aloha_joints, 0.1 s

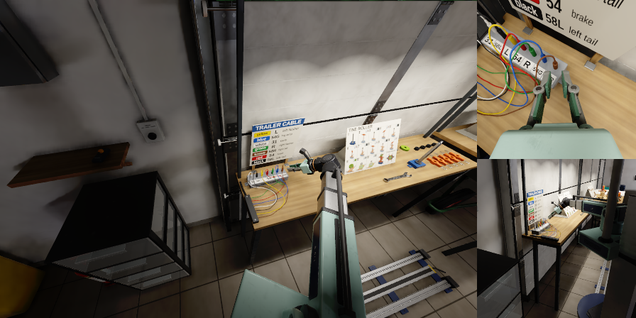R joints 2 86 83 86 46 -74 -81, 733 130 101, 25 69 -68, 94 -34 0, 19. Torso joints 614. Base. Camera 31 199 807, 66 25 -71, 35 -93 0
[0.042, 1.494, 0.083, 0.086, 0.811, -1.297, -1.418, 0.20, 0.614, 0.000, 0.000, 0.000]

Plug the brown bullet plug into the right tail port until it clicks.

[0.095, 1.555, 0.080, 0.083, 0.808, -1.377, -1.411, 0.20, 0.614, 0.000, 0.000, 0.000]
